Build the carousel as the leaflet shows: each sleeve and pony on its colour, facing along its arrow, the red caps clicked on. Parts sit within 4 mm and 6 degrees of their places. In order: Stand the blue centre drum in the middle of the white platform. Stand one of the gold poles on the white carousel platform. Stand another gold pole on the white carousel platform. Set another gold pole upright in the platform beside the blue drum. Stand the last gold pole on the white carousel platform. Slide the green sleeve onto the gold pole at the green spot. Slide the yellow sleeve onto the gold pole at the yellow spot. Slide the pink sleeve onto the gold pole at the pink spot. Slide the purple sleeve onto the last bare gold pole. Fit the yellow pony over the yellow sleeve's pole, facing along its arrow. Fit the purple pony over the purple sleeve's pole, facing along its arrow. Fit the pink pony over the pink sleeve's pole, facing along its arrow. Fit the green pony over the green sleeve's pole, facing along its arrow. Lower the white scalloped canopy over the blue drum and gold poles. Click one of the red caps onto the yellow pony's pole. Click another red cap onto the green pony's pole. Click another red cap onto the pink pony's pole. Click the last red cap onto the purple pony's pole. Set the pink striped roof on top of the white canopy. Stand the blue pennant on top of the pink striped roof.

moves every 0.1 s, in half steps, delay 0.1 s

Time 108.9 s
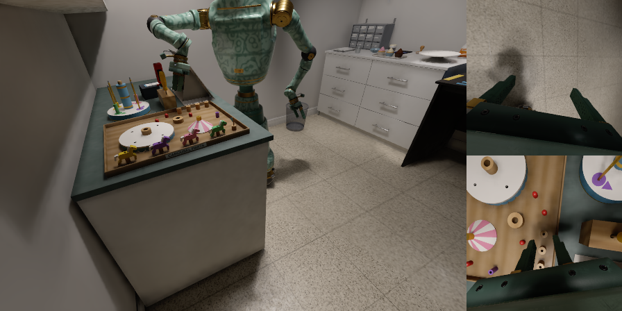C534 R429578516474593474429500570034e397507587 L624676629540589478514470406110e621561620

R603532453500508500500
R604532451498506499500
R604534451499506497500
R604532451499506497500
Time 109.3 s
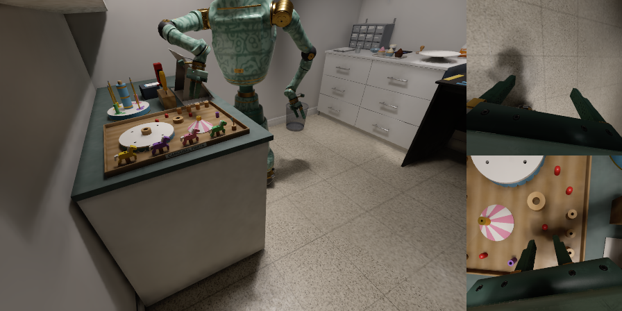C534 R451584506473593476432500574034e415513571 L624676629540589478514470406110e621561620

R602532451500504500500
R594528454499502502500
R577524464498502499500
R551516475
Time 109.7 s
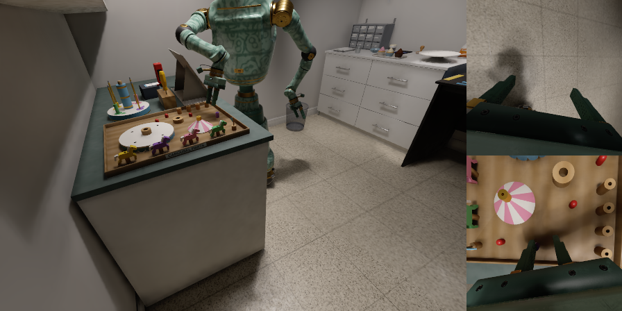C534 R474592496472593478435499576034e443520561 L624676629540589478514470406110e621561620

R524508488
hold
hold
hold
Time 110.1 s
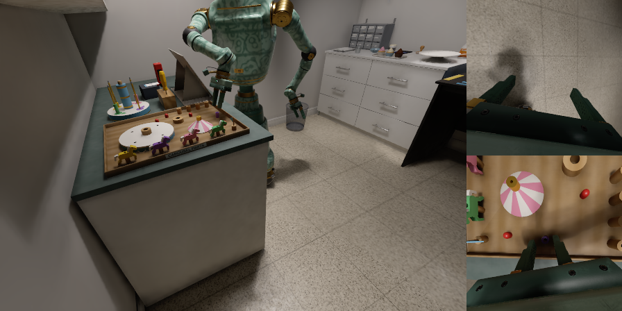C534 R477593494473593477435500576034e447522561 L624676629540589478514470406110e621561620

hold
R499522497499500502506
R499544497
R500554500
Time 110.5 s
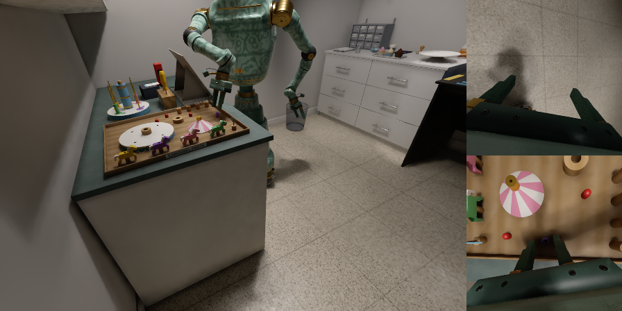C534 R477597494472593477436500576040e449524561 L624676629540589478514470406110e621561620

R500546500
R500528500
R502510501
R502500501
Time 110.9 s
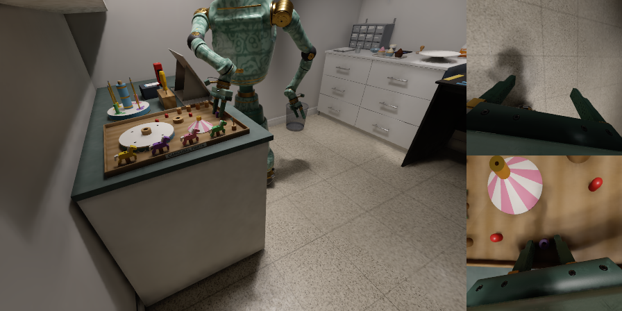C534 R477604494472593477436500576040e452529562 L624676629540589478514470406110e621561620

hold
R499500502500500500495
hold
R500498500
